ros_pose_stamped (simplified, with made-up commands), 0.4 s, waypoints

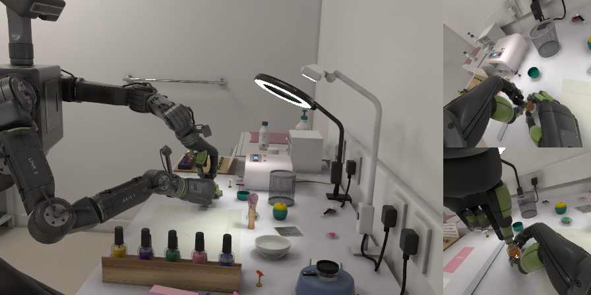R 555 -48 20, 25 78 -57, 97 -21 14, 24, tips 14 28 124, 23 67 126, 6 65 125, -10 43 56, -22 42 51. L 553 -41 74, 0 1 -100, -78 -62 0, 8, tips 15 -36 123, 25 -60 126, 6 -57 124, -10 -43 56, -22 -41 51. Base. Camera 419 -1368 455, 13 97 -21, 99 -13 3
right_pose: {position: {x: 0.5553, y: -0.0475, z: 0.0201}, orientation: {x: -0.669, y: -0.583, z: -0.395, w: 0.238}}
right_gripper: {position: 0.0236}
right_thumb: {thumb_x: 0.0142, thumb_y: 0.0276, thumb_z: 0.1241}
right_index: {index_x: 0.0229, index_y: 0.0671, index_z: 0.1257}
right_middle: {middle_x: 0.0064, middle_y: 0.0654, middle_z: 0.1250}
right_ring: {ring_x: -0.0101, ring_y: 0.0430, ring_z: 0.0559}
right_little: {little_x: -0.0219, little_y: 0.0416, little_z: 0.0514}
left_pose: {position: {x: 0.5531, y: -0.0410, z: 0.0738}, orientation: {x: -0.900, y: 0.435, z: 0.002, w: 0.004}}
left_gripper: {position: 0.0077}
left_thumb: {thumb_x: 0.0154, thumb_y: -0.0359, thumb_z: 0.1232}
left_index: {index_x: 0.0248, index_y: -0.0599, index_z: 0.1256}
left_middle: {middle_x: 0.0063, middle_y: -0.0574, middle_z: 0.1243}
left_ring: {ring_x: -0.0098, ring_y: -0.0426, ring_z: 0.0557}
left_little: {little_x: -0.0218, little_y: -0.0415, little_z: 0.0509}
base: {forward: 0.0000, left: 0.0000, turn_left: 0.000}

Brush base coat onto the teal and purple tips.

right_pose: {position: {x: 0.5553, y: -0.0483, z: 0.0178}, orientation: {x: -0.670, y: -0.583, z: -0.394, w: 0.237}}
right_gripper: {position: 0.0087}
right_thumb: {thumb_x: 0.0159, thumb_y: 0.0563, thumb_z: 0.1133}
right_index: {index_x: 0.0215, index_y: 0.0479, index_z: 0.1191}
right_middle: {middle_x: 0.0056, middle_y: 0.0541, middle_z: 0.1207}
right_ring: {ring_x: -0.0102, ring_y: 0.0432, ring_z: 0.0557}
right_little: {little_x: -0.0212, little_y: 0.0408, little_z: 0.0521}
left_pose: {position: {x: 0.5533, y: -0.0414, z: 0.0736}, orientation: {x: -0.900, y: 0.437, z: 0.002, w: 0.004}}
left_gripper: {position: 0.0000}
left_thumb: {thumb_x: 0.0182, thumb_y: -0.0463, thumb_z: 0.1203}
left_index: {index_x: 0.0218, index_y: -0.0493, index_z: 0.1221}
left_middle: {middle_x: 0.0063, middle_y: -0.0559, middle_z: 0.1238}
left_ring: {ring_x: -0.0102, ring_y: -0.0424, ring_z: 0.0559}
left_little: {little_x: -0.0214, little_y: -0.0414, little_z: 0.0512}
